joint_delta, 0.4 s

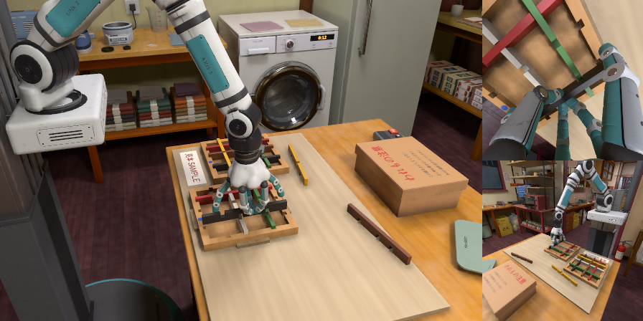R joints 29 41 112 6 23 56, 502 -229 78, 8 0 -100, 1 -100 0, 6, tips 0 -11 146, 89 -29 145, 6 10 146, -6 10 146, -89 -29 145. Torso joints 784. Base. Camera 277 -1018 710, 21 83 -51, 97 -25 -1

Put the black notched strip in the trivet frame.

R498502504506490501506t500527480i500500500m487479483r512480484l500500500 B500500500
